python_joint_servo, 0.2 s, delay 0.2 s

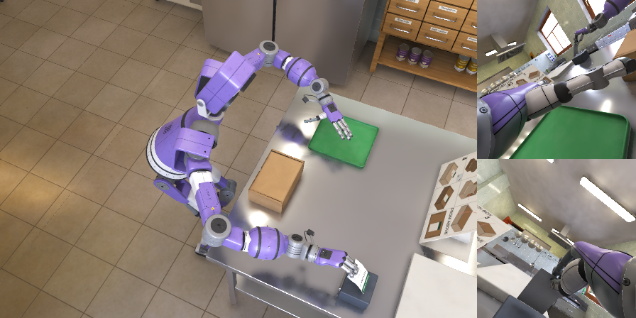R joints 105 68 -92 79 -33 -30 124, 705 -480 171, 80 -20 -57, 55 -13 82, 0, tips 15 41 123, 21 52 125, 4 52 125, -12 47 121. L joints 101 63 -84 94 117 -30 -42, 584 195 74, 23 -29 -93, -59 72 -37, 96, tips 122 -2 32, 29 -147 92, 1 -148 107, -16 -141 102. Torso joints 421. Base. Camera 475 -1145 1753, -14 55 -82, 98 21 -3
right.servo_j([1.829, 1.183, -1.611, 1.383, -0.576, -0.527, 2.158])
right.gripper.move(0.000)
right.move_thumb(0.015, 0.041, 0.123)
right.move_index(0.021, 0.052, 0.125)
right.move_middle(0.004, 0.052, 0.125)
right.move_ring(-0.012, 0.047, 0.121)
left.servo_j([1.765, 1.101, -1.460, 1.639, 2.048, -0.531, -0.731])
left.gripper.move(0.096)
left.move_thumb(0.122, -0.002, 0.032)
left.move_index(0.029, -0.147, 0.092)
left.move_middle(0.001, -0.148, 0.107)
left.move_ring(-0.016, -0.141, 0.102)
torso.move(0.421)
base.move(0.000, 0.000, 0.000)

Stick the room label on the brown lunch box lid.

right.servo_j([1.939, 1.199, -1.659, 1.613, -0.350, -0.665, 1.920])
right.gripper.move(0.001)
right.move_thumb(0.017, 0.051, 0.119)
right.move_index(0.020, 0.045, 0.122)
right.move_middle(0.004, 0.049, 0.123)
left.servo_j([1.765, 1.101, -1.459, 1.639, 2.049, -0.531, -0.732])
left.move_thumb(0.122, -0.001, 0.032)
left.move_index(0.028, -0.147, 0.093)
left.move_middle(0.002, -0.148, 0.108)
